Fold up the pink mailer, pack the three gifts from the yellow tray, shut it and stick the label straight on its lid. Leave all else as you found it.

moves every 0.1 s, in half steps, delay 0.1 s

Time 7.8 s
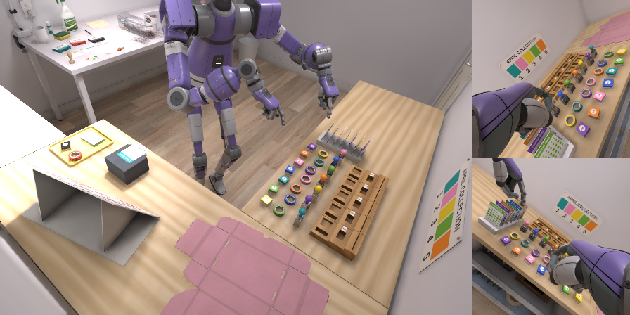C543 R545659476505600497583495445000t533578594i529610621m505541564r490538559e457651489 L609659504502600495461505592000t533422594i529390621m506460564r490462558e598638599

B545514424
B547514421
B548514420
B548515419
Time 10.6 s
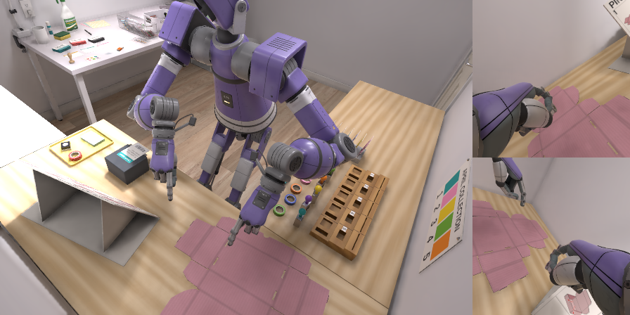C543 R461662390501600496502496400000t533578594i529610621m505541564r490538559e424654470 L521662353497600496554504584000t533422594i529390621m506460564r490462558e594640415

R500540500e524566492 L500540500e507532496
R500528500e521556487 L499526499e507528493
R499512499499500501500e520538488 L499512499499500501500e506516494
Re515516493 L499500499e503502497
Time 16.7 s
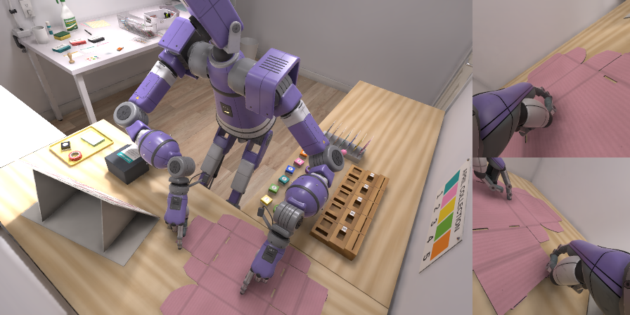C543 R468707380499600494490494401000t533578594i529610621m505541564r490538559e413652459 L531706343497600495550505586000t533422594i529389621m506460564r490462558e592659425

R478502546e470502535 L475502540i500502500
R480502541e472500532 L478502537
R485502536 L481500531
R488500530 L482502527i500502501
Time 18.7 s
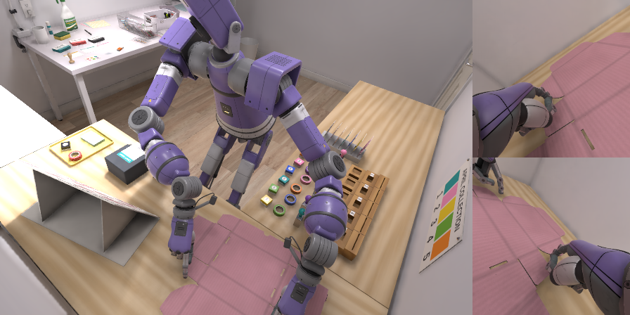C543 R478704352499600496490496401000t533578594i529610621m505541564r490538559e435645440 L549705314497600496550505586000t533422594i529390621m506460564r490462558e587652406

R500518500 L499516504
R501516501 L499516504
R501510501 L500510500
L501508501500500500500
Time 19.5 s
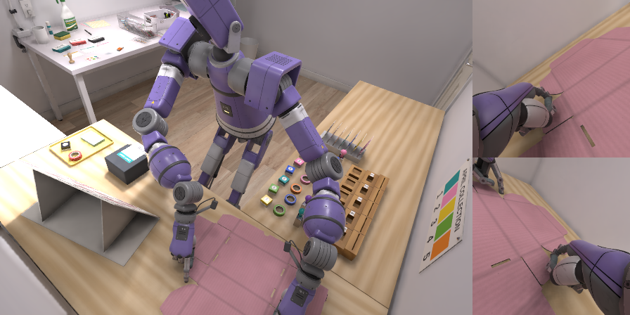C543 R478708352499600494490494401000t533578594i529610621m505541564r490538559e438647440 L549708314496600494550507586000t533422594i529389621m506460564r490462558e585653407

R524500498 L486504520
R520500500 L486502520
R507502510i501498501 L486502523i501504501
R495502523 L484502526
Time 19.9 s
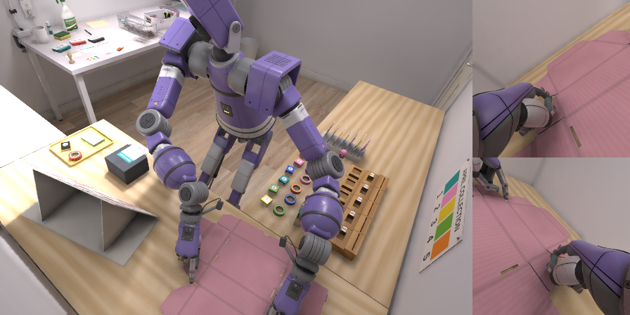C543 R482708352499600494490494401000t533578594i529611621m505541564r490538559e441647440 L546708318497600494550507586000t533422594i528389621m506460564r490462558e587654410

R485502533 L481504531
R480502539i500497501 L479504536i501503501
R478502543e454506522 L477504541
R477502544e454504525 L475504543
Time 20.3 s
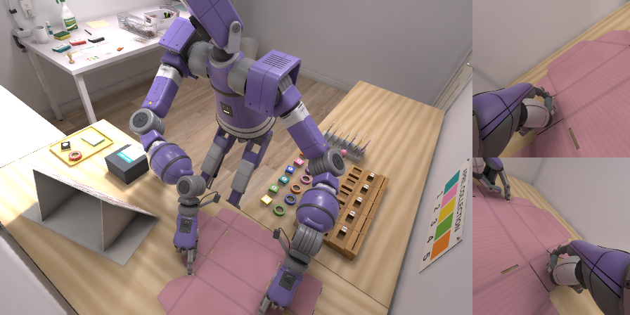C543 R479708359499600494490494401000t533578594i529611621m505541564r490538559e435649443 L543708324497600494550507586000t533422594i528390621m506460564r490462558e589655413

R475502546e455506529 L473504546i501503502
R475502549e455508532 L471504547
R474502553e455508535 L470504549
R474502553i499498500e457506536 L470504551i501503501
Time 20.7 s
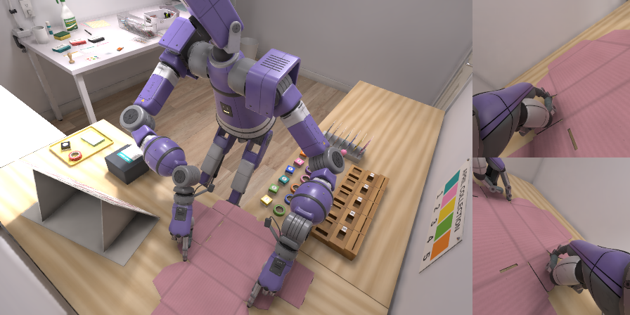C543 R474708369499600494491494401000t533578594i529610621m505541564r490538559e424650449 L537708333497600494550507586000t533422594i528389621m506460564r490462558e591657418

R473502551e460504536 L471504550i502502501
R475504549e462504536 L471504547i502502501
R475502549e464502535 L471504547
R477502547i499498501 L474504544i501503501
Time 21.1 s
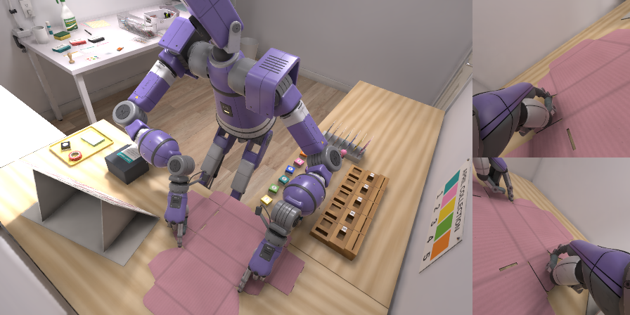C543 R469708381499600494490494401000t533578594i529610621m505541564r490538559e415652457 L530708343497600494550507586000t533422594i529388621m506460564r490462558e591660424

R478502543i499497501 L475504543
R482502539 L478504540
R484502534 L481504534i500503500
R486502526i500497501 L485504527
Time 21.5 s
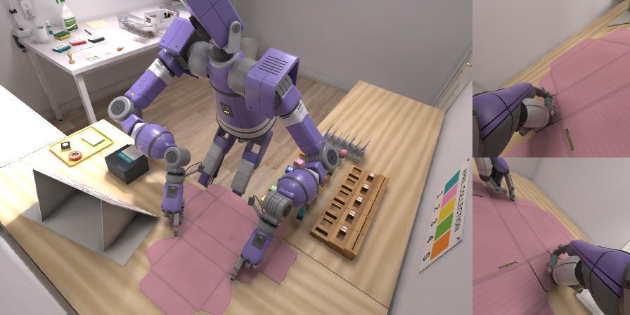C543 R464708391499600494491494401000t533578594i528609621m505541564r490538559e408653466 L525708352497600494550507586000t533422594i529388621m506460564r490462558e591663430

R492502514 L490504519i500505501
Li500506501
Ri500497502 Li500506502
Li500506502
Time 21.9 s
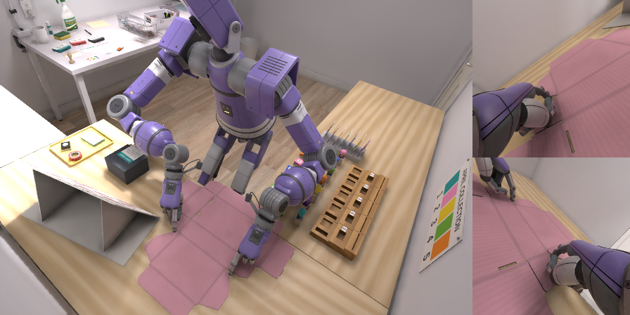C543 R463708393499600494490494401000t533578594i529609621m505541564r490538559e407653468 L524708354497600494550507586000t533422594i529390620m506460564r490462558e590664431

R500500500i500498501 L499500501i500506502
R497492500 L500492500i500506502
R499482501501498499500 L501482499501504499500i500506502
R519482512501494499500i499500500e497490494 L506482497504516499500
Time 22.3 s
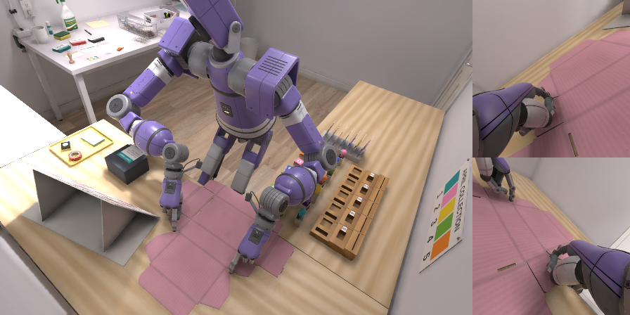C543 R462706393499600494491494401000t533578594i529608622m505541564r490538559e406652468 L524706354497600495550506586000t533422594i529395622m506460564r490462558e590663431

R543486527501490501500i500502499e507498490 L507486498508528497500i500496499
R570490543501488501500e518510487 L506486500508534497500i500494499
R584490554503488500500e529520484 L503486503508536497500
R587490556503488500500e535524481 L501486504510534498500
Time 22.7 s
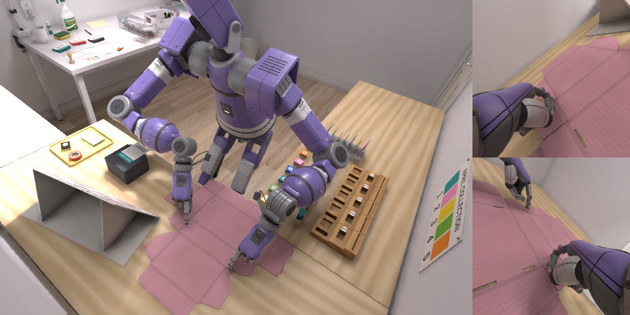C543 R473703400500600495498495400000t533578594i529609621m505541564r490538559e408652466 L525703354499600500567501574000t533422594i529391622m506460564r490462558e595655424

R592490558503486500500e543524478 L500486503510536498500
R592488558503486500500e550524476 L499488501510536498500
R589488555501488501500e555524475 L499488501508534500500
R589492555503488500500e562526476 L496488501510534498500
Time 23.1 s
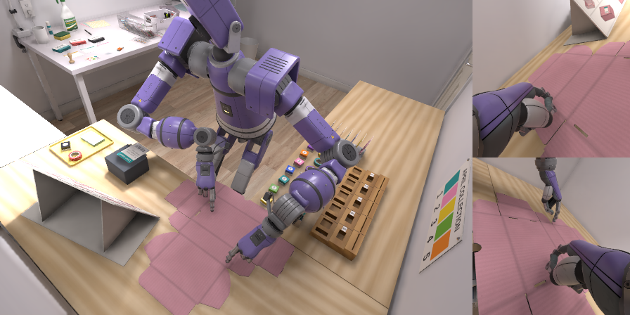C543 R493701413500600497508497400000t533578594i529609621m505541564r490538559e417657462 L525700355501600507585495553000t533422594i529391622m506460564r490462558e598646416

R590492553503488500500e566526478 L493488502508534497500
R592492555503486500500e573524479 L493488502507534498500
R590494551503486500500e579532493 L493490502508534497500
R584500542501488499500e581544514 L490490502510536498500
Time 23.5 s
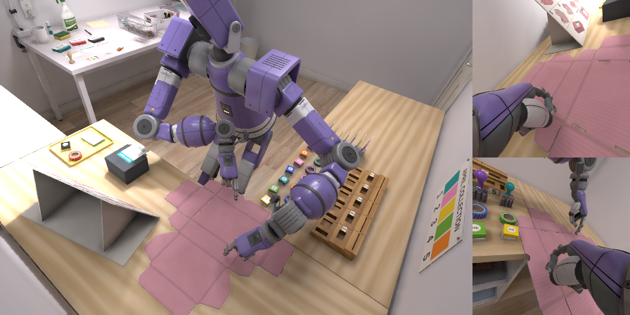C543 R513699425500600498518498402000t533578594i529609621m505541564r490538559e432663457 L524698356506599513595491529000t533422594i529391622m506460564r490462558e595643409

R573508531501488499500e571546530 L487492502510534498500
R553518512503488500500e552536533 L484492502508534497500
R531524494503488500500e527522526 L484494502508536497500
R513518490500492500500e507510515 L483498503508534497500
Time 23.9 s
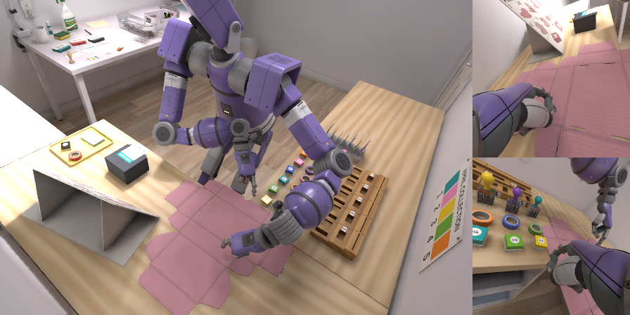C543 R528702429500600500527500404000t533578594i529609621m505541564r490538559e448673463 L521696356512598518599488498000t533422594i529391622m506460564r490462558e585646401

L482502502508534497500
L479510499508536497500
L479518493507534498500
L480520489507534498500
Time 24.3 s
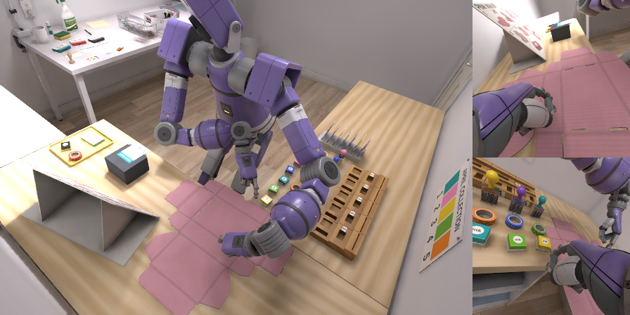C543 R528703429500600500529500404000t533578594i529609621m505541564r490538559e448673464 L517698356519596519595487471000t533422594i529391622m506460564r490462558e574649394

L481520488508534497500
L480518486508536497500
L481516488508532497500
L490522493504520499500
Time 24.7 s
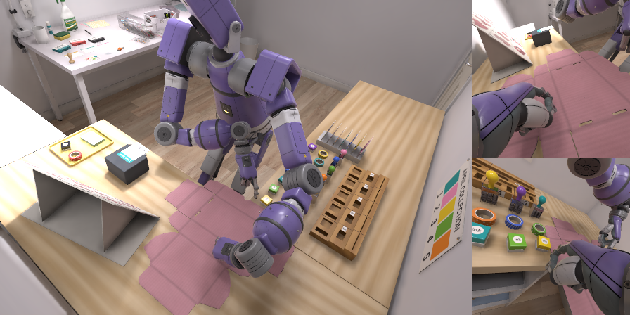C543 R528703429500600500529500404000t533578594i529609621m505541564r490538559e448673464 L513701354525595520585489449000t533422594i529391622m506460564r490462558e563650389

L499530499
L503534497
L504528496
L503528500i497501500
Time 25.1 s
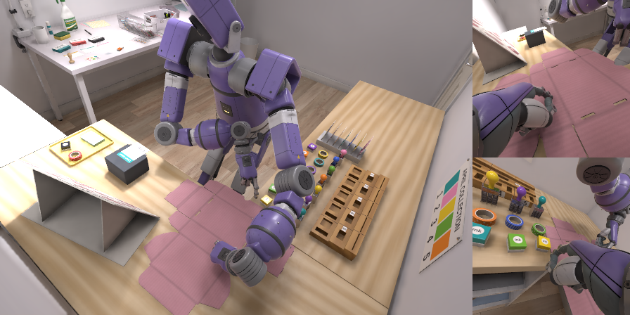C543 R528703429500600500529500404000t533578594i529609621m505541564r490538559e448673464 L513706352524595521582491444000t533422594i532388620m506460564r490462558e555650387

Li496502501
Li496504502
Li495504502
Li495505502
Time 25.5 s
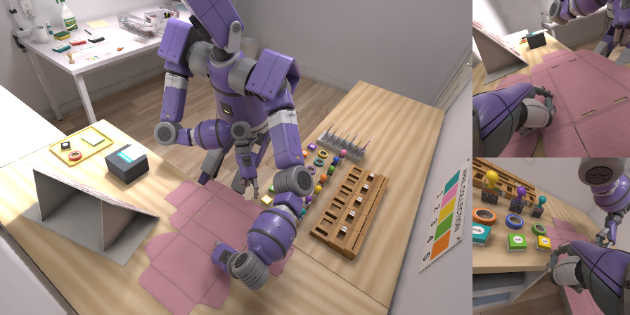C543 R528703429500600500529500404000t533578594i529609621m505541564r490538559e448673464 L513706352522595522583494444000t533422594i533388620m506460564r490462558e555650387

Li494505502e516492498
Li494505502e522478491
Li493505502e521472490
Le517472488
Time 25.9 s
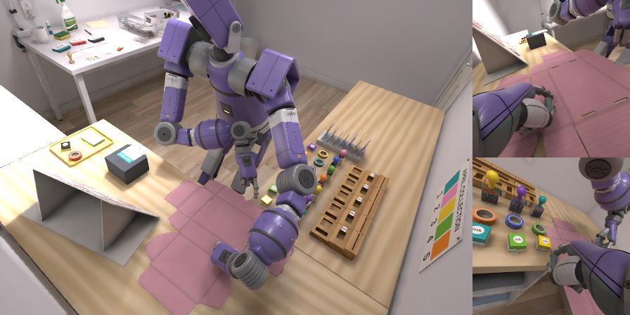C543 R528703429500600500529500404000t533578594i529609621m505541564r490538559e448673464 L513706352523595522583494444000t533422594i532389620m506460564r490462558e557646385

Li492506503e514470488
Le513470490
Li492506503e511470488
Li491507503e508470489
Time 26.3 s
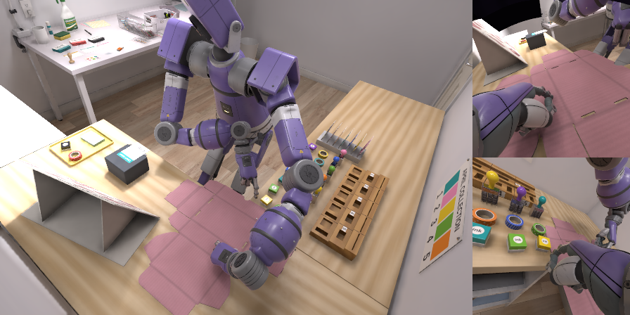C543 R528703429500600500529500404000t533578594i529609621m505541564r490538559e448673464 L513706352523595522582494444000t533422594i532389621m506460564r490462558e559640382

Le505470489
Li490507502e501470490
Li490506502e498470490
Li490507502e497470489
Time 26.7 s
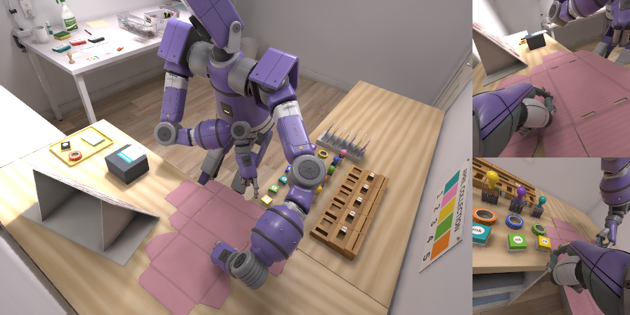C543 R528703429500600500529500404000t533578594i529609621m505541564r490538559e448673464 L513706353522595522582494443000t533422594i531389621m506460564r490462558e559633380

Li490507502e496470490
Li489507502e493470490
Li489508503e490470490
Le487470490
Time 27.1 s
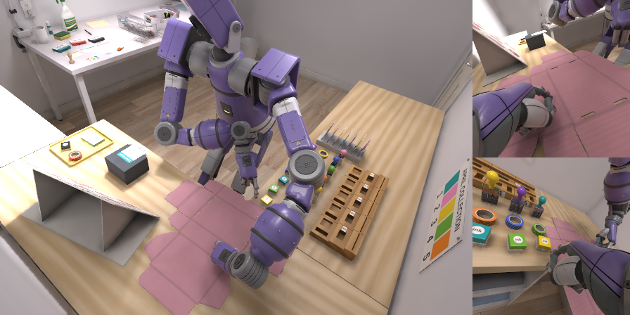C543 R528703429500600500529500404000t533578594i529609621m505541564r490538559e448673464 L513706353522595522582494443000t533422594i530389621m506460564r490462558e557627377

Le484470490
Li489509503e483472492
Le480474492
Le474470492
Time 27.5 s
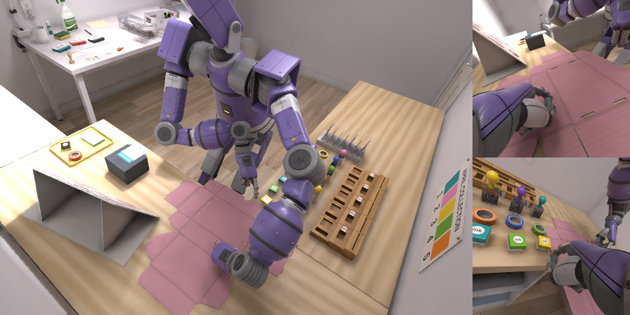C543 R528703429500600500529500404000t533578594i529609621m505541564r490538559e448673464 L513706353522595522582494443000t533422594i529389621m506460564r490462558e553619375

Li489509503e472470492
Le473474493
hold
hold
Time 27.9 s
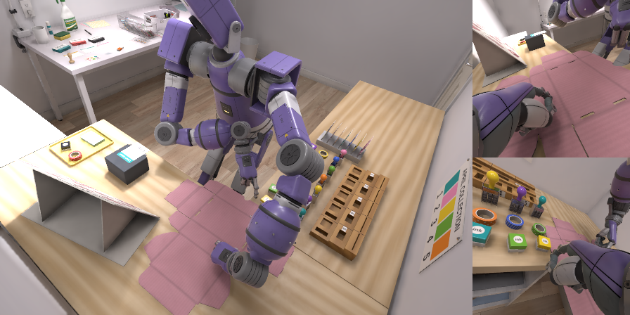C543 R528703429500600500529500404000t533578594i529609621m505541564r490538559e448673464 L513706353522595522582494443000t533422594i529389621m506460564r490462558e549615374

hold
R497508497504500496500
R494514497508500494500e493510521
R493518496510500493500e495514528 Li489510502
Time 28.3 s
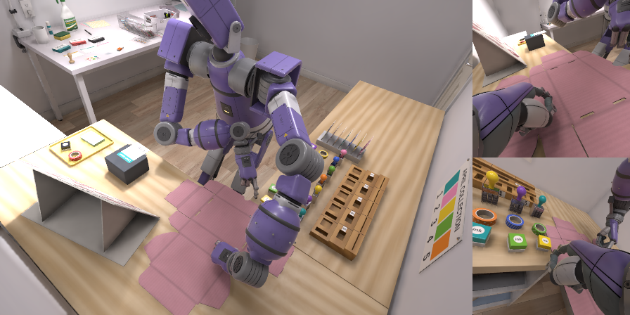C543 R528704429502600502529501404000t533578594i529609621m505541564r490538559e447674464 L513706353522595522582494443000t533422594i529389621m506460564r490462558e549615373

R493518496507500496500e495512526
R490516490493500504500e502514524 Li489511503
R488512486480500515500e512514525
R490514485475500520500e517516525 Li489511503
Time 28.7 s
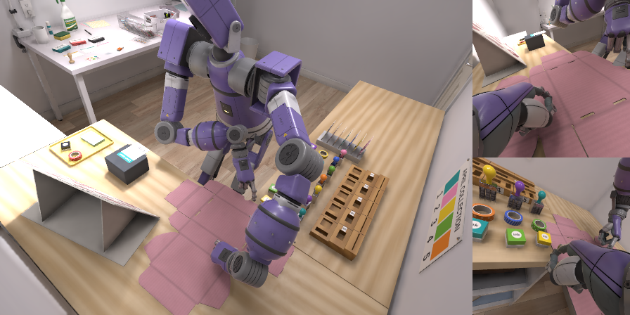C543 R526707427500600498529498404000t533578594i530610621m505541564r490538559e448677471 L513706353523595522582494443000t533422594i529389621m506460564r490462558e549615374

R491514486474500522500e519516527
R491512489474502522500i497501500e522516529
R493506493476502522500i497502500e523514528 L503524497i490511503
R494496494485502516500i497503500e520510522 Li492512504
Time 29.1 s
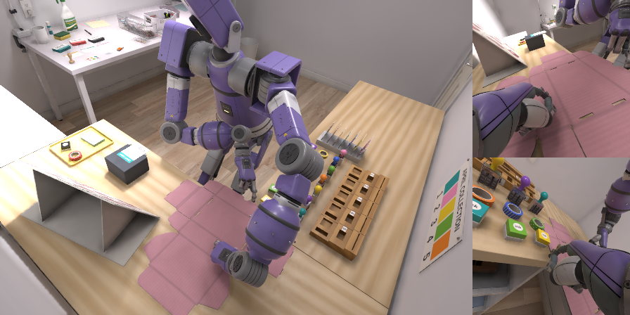C543 R525708426488597480531485406000t533578594i532607622m505541564r490538559e450680476 L513706353522595522582494443000t533422594i527389621m506460564r490462558e549615374

R494482494493500507500i496504499e516506515
R487462488500490506500e499500501 Li493513504
R478448479507476507500i495504499
R473432471509468508500i495505498 Li494513504
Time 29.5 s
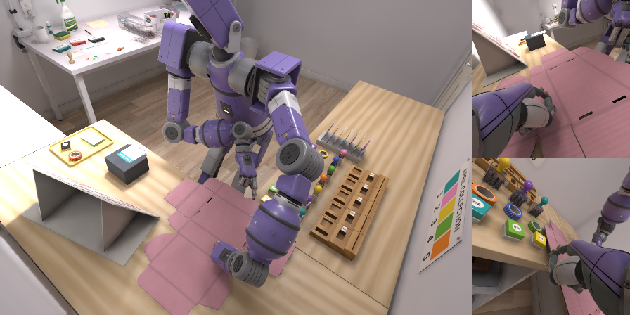C543 R524702425484596475539483409000t533578594i532608622m505541564r490538559e452681479 L513706353522595522582494443000t533422594i526389621m506460564r490462558e549615373

R470422465506470508500i494505498 Li494514504
R471430464504476507500e476468444
R472444465504482507500i493505498e473464444 Li495514504
R475452465503486506500i493505498e475464448
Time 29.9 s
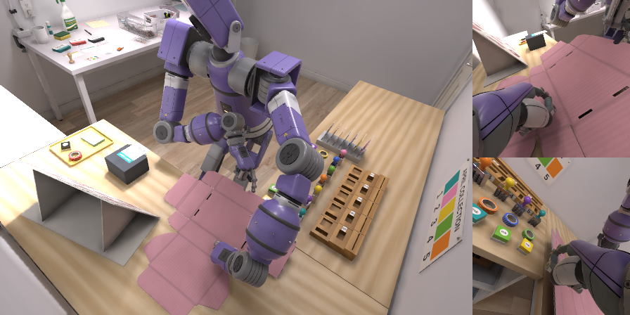C543 R518686419484596476561491421000t533578594i531610621m505541564r490538559e445674466 L512706353522595522582494443000t533422594i527389621m506460564r490462558e549615374

R477454464503486506500e472458445
R477458464503486506500i497501500e463444440 Li495514504
R475460465502484507500i503498501e456434441
R474460464502484507500i504497501e461442454 Li494515504
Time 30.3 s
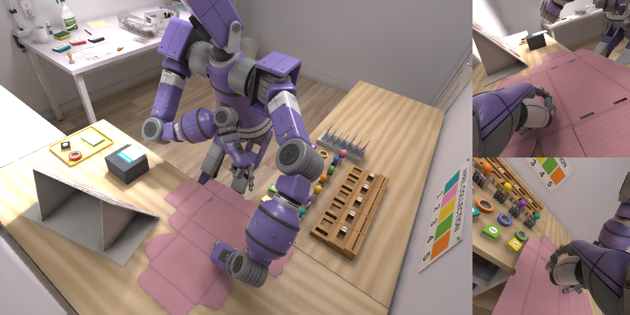C543 R514678413483596476569494428000t533578594i525613620m505541564r490538559e439666457 L512706353522595522582494444000t533422594i528389621m506460564r490462558e549615373

R474460461500486506500e473456468
R468456450494496506500
R459452441489506506500
R456458436487510504500
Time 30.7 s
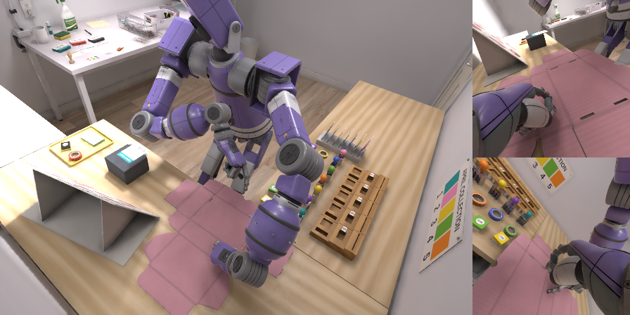C543 R507668403480594472574496433000t533578594i528610621m505541564r490538559e432655449 L512706353522595522582494444000t533422594i528390621m506460564r490462558e549615373

R455466434487512502500 Li495515504
R456476436492512500500
R458486440496508499500
R464492448497506497500
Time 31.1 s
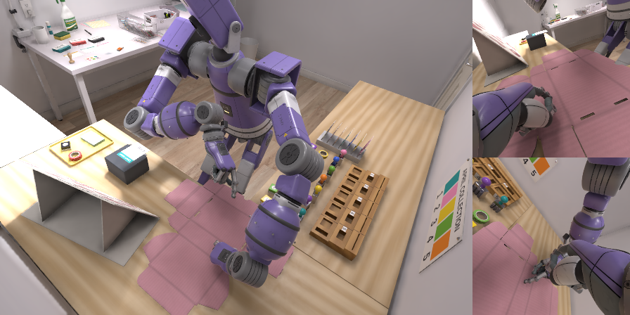C543 R497661389477591467568491427000t533578594i528610621m505541564r490538559e429650447 L512706353522595522583494444000t533422594i529390621m506460564r490462558e549615373

R469496457497506497500
R482498472499504499500
R494500489500502500500
hold
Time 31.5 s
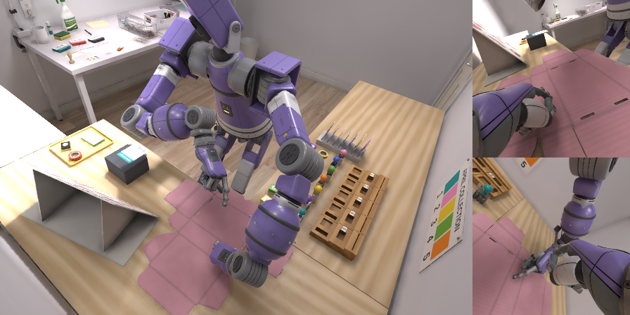C543 R492660382477591467566489425000t533578594i528610621m505541564r490538559e426649447 L512706353522595522583494444000t533422594i529390621m506460564r490462558e549615373

hold
Li494516505
hold
R503504497
hold
Li494515504
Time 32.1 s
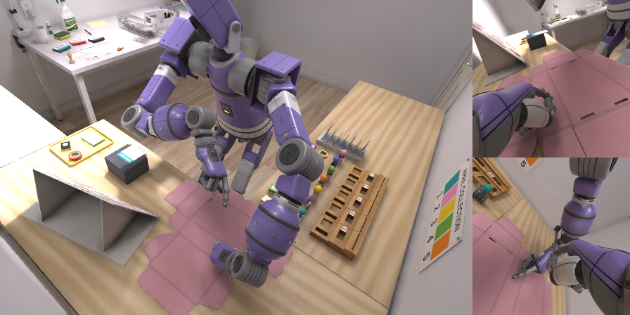C543 R492660382477591467565489425000t533578594i528610621m505541564r490538559e426649447 L512706353522595522583494444000t533422594i529390622m506460564r490462558e549615373

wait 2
R523506534501494501500
R548514568503490503500e513510501 L507522501
R557522577506488503500 L504508501
R552530570510488501500 L503490503e516482501
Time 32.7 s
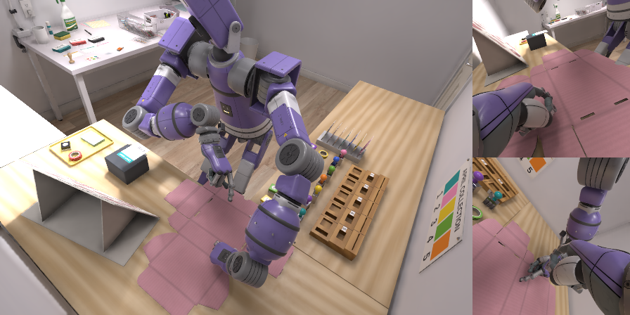C543 R499662391477591467569491428000t533578594i528610621m505541564r490538559e429651447 L512706353522595522582494444000t533422594i529390622m506460564r490462558e549614373

R545540568511490497500 L504474504490498493500i495514503e538474504
R537544566510494496500 L506460514490496499500i497510501e557462510
R531544560508498497500 L515446528487498504500i503493498e585460521
R528546555506500497500 L523440539482498510500i505488498e612464536
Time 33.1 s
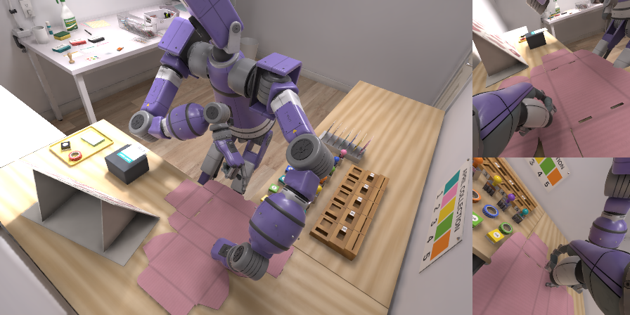C543 R508671406481594472573495432000t533578594i528610621m505541564r490538559e433658451 L513699354524596517583489445000t533422594i523406625m506460564r490462558e562607376

R524548548510500493500 L529466553479500513500i505487497e617490549
R522552543515502490500 L531496560479500513500i503493498e607512556
R525560543515510487500 L525528555479500513500e579528548
R528566543514520483500 L518548542482500510500i501498499e553528537
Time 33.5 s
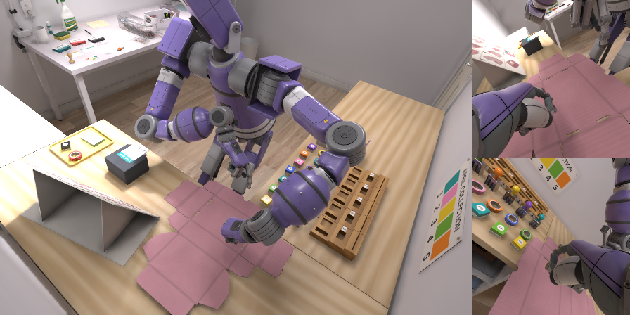C543 R513682417486597480572496431000t533578594i528610621m505541564r490538559e435665458 L519693365514599500585488448000t533422594i528391622m506460564r490462558e584608387

R528570540515526484500 L510544527490500507500e526522519
R529570536515528484500 L503530511e504514504
R534566525517528486500 L500524503
R533556512517526486500 L499520501
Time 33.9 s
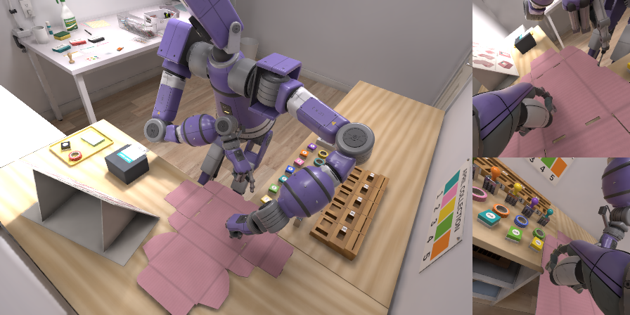C543 R519695425494599492559497419000t533578594i528610621m505541564r490538559e439673467 L521701370510599494585488449000t533422594i529390621m506460564r490462558e587611389

R521536507511516491500 L501512501
hold
hold
R500500500 L500502500
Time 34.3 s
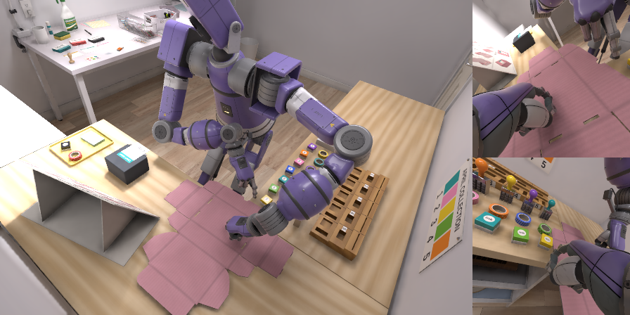C543 R524703428500600500548500412000t533578594i528610621m505541564r490538559e444677472 L521704370510599494585488449000t533422594i529390621m506460564r490462558e587612389

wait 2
Li499501500
R500498500
Li500501501
Li500501501
hold
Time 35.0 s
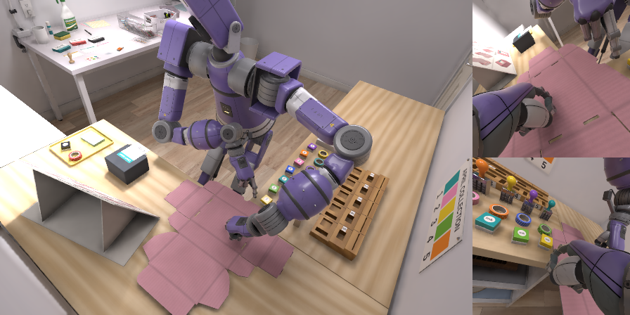C543 R524703428500600500548500412000t533578594i528610621m505541564r490538559e444677472 L521704370510599494585489449000t533422594i529390621m506460564r490462558e587612389

hold
R483500512492494506500 L494476486510500493500
R466500520485490513500 L488456469518500487500
R462500522482488516500 L478472451522500485500
R464502520482488516500e462490505 L472500437524500484500
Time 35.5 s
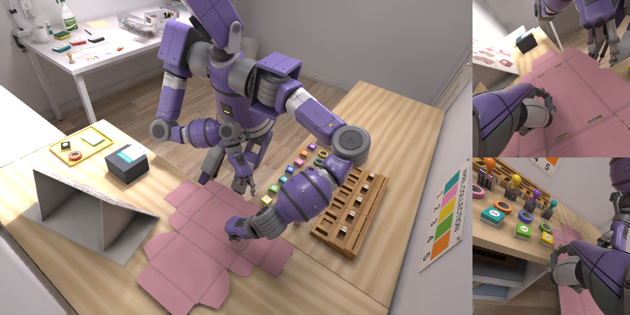C543 R521703430495600494552497414000t533578594i528610621m505541564r490538559e440677474 L520699367514599501584488448000t533422594i529391622m506460564r490462558e583611386

R465512516482488516500 L468516430524502484500i500499500
R469524512483488517500 L469524437521502487500
R477534506483488517500 L480532464513500493500
R487540499482486516500 L494536489
